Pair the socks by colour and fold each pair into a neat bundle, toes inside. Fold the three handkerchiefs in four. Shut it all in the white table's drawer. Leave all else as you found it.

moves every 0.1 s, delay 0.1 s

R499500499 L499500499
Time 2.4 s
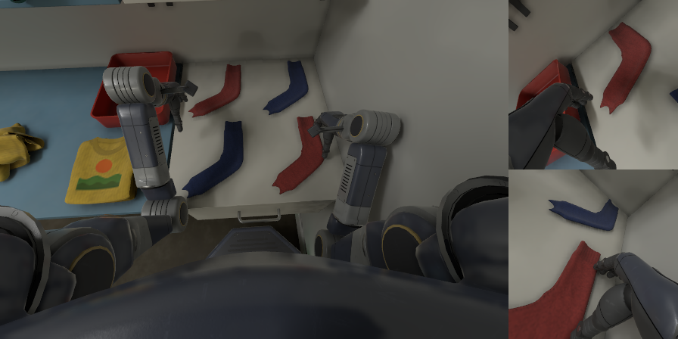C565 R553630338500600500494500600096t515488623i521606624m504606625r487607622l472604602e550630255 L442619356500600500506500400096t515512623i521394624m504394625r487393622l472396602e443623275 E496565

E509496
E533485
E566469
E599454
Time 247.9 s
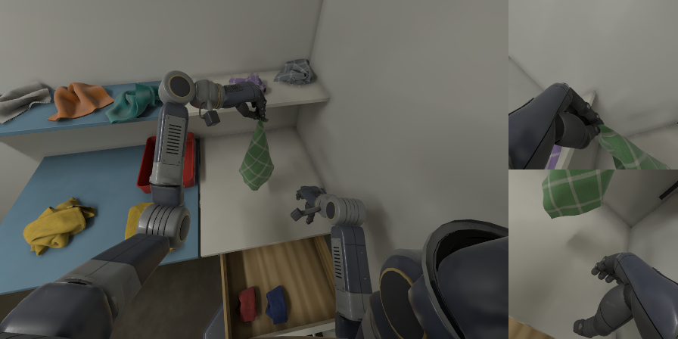C552 R543655327500600500483500598079t515500624i521593625m504594625r488594622l472595607e547630228 L506587368546586520421550464000t512457623i521454624m504454625r487453622l472451609e448606291 E490552

L522506509501512500500
L519505508501510500500
L515503506500508500500
L510502504500506500500
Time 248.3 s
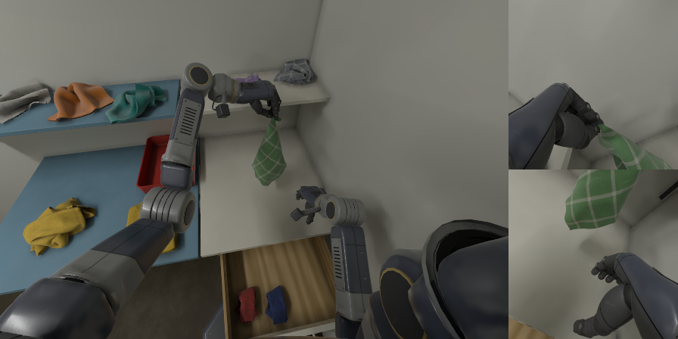C552 R543655327500600500483500598079t515500624i521593625m504594625r488594622l472595607e547630228 L516589372548587513416550478000t512457623i521453624m504454625r487453622l472451609e452597297 E490552

L505501501
L501500499
hold
hold
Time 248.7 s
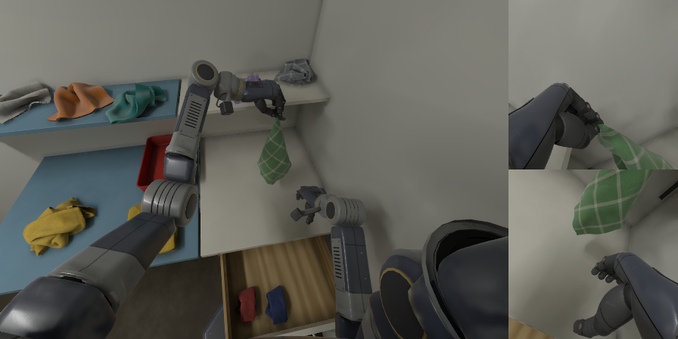C552 R543655327500600500483500598079t515500624i521593625m504594625r488594622l472595607e547630228 L518590373549587511415550482000t513456622i521453625m504454625r487453622l472451609e454593299 E490552

hold
hold
hold
hold
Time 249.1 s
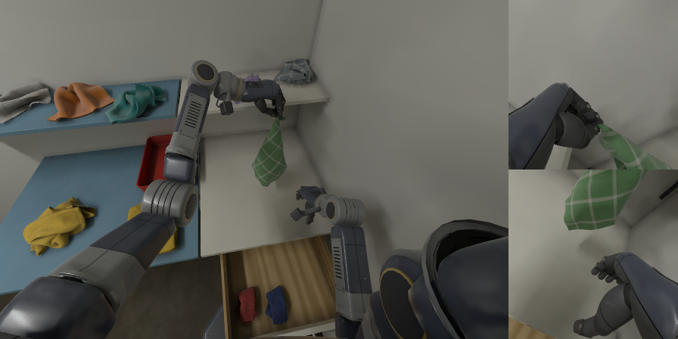C552 R543655327500600500483500598079t515500624i521593625m504594625r488594622l472595607e547630228 L518590374549587511415550481000t513456622i521452625m504454625r487453622l472451609e454593299 E490552

hold
hold
hold
hold
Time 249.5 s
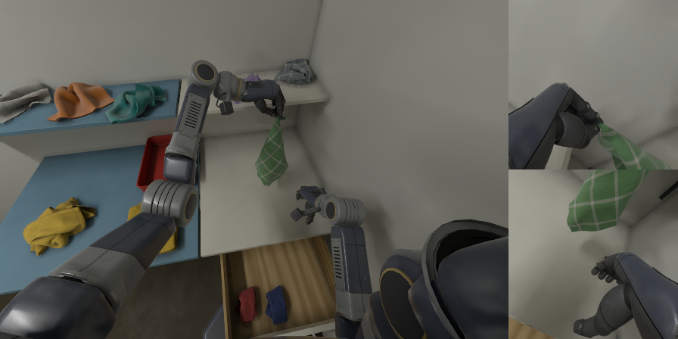C552 R543655327500600500483500598079t515500624i521593625m504594625r488594622l472595607e547630228 L518590374549587511415550481000t513456622i521452625m504454625r487453622l472451609e454593299 E490552

hold
hold
hold
hold
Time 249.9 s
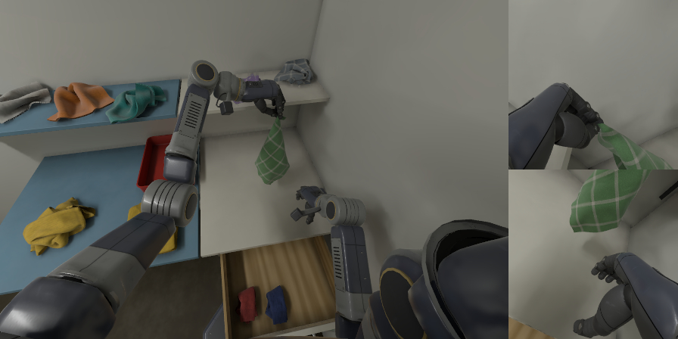C552 R543655327500600500483500598079t515500624i521593625m504594625r488594622l472595607e547630228 L518590374549587511415550481000t513455622i521452625m504454625r487453622l472451609e454593299 E490552

hold
Lt507469481
hold
hold
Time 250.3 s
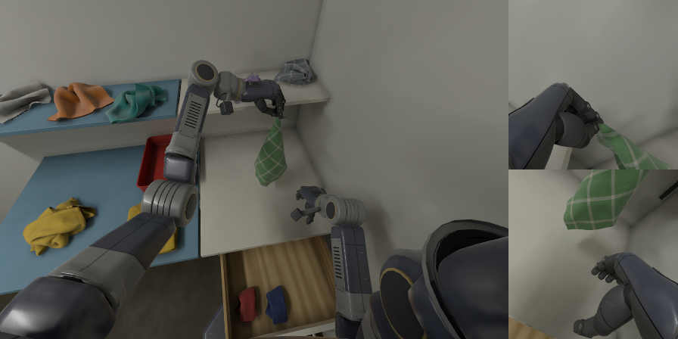C552 R543655327500600500483500598079t515500624i521593625m504594625r488594622l472595607e547630228 L518590374549587511415550481000t513454621i522451625m504454625r487453622l472451609e454593299 E490552

hold
hold
hold
hold
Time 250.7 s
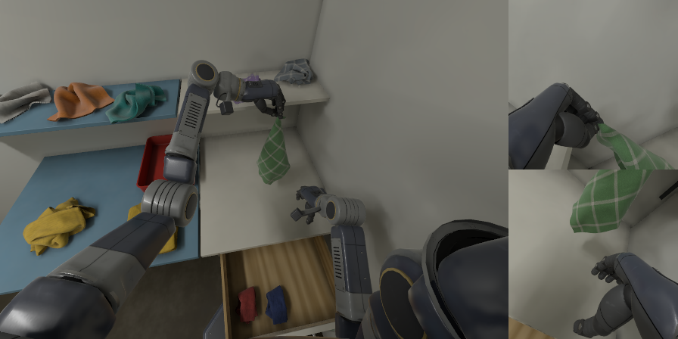C552 R543655327500600500483500598079t515500624i521593625m504594625r488594622l472595607e547630228 L518590374549587511415550481000t513454621i522451625m504454625r487453622l472451609e454593299 E490552

hold
hold
hold
hold
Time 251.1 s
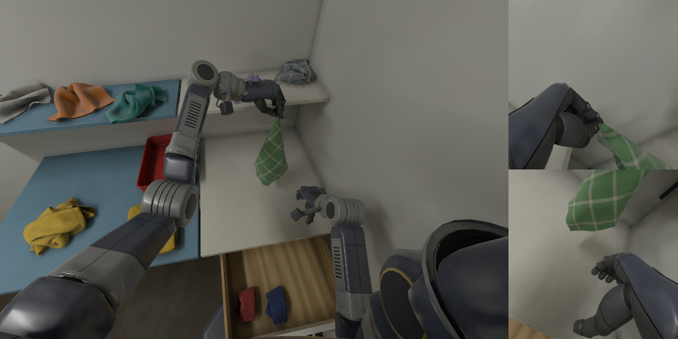C552 R543655327500600500483500598079t515500624i521593625m504594625r488594622l472595607e547630228 L518590374549587511415550481000t513454621i522451625m504454625r487453622l472451609e454593299 E490552

hold
hold
hold
hold
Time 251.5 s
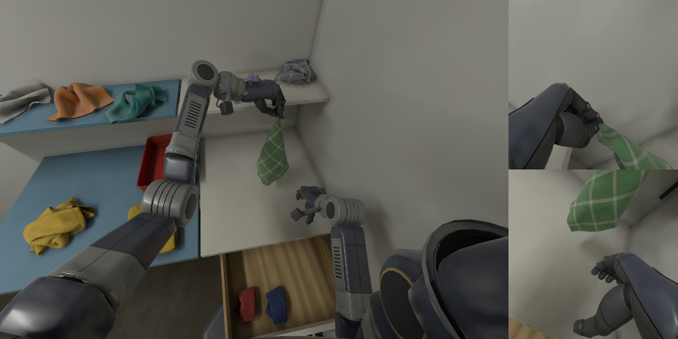C552 R543655327500600500483500598079t515500624i521593625m504594625r488594622l472595607e547630228 L518590374549587511415550481000t513454621i522451625m504454625r487453622l472451609e454593299 E490552

hold
hold
hold
hold
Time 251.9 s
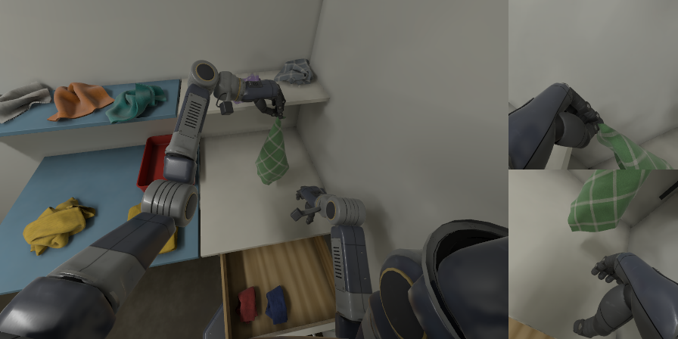C552 R543655327500600500483500598079t515500624i521593625m504594625r488594622l472595607e547630228 L518590374549587511415550481000t513454621i522451625m504454625r487453622l472451609e454593299 E490552

hold
hold
hold
hold
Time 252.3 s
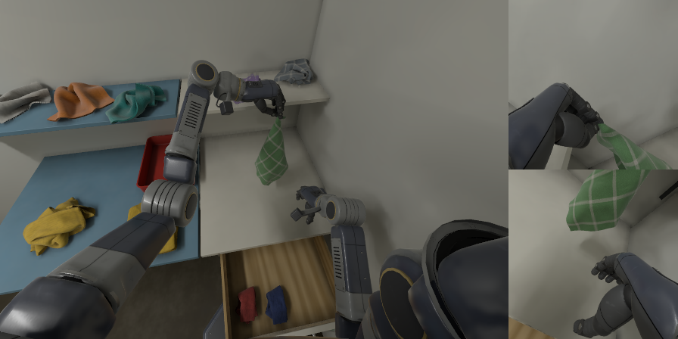C552 R543655327500600500483500598079t515500624i521593625m504594625r488594622l472595607e547630228 L518590374549587511415550481000t513454621i522451625m504454625r487453622l472451609e454593299 E490552

hold
hold
hold
hold
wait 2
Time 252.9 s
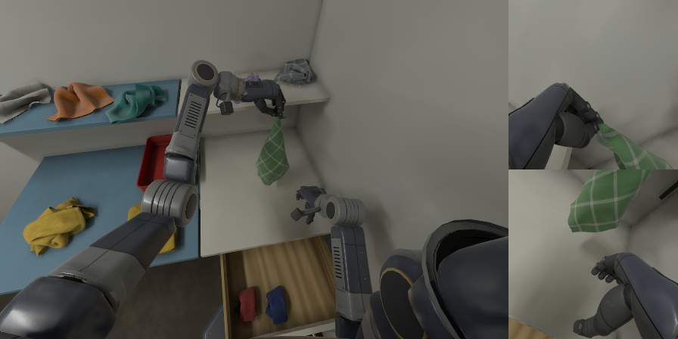C552 R543655327500600500483500598079t515500624i521593625m504594625r488594622l472595607e547630228 L518590374549587511415550481000t513454621i522451625m504454625r487453622l472451609e454593299 E490552

hold
hold
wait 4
L498504496
L496509494
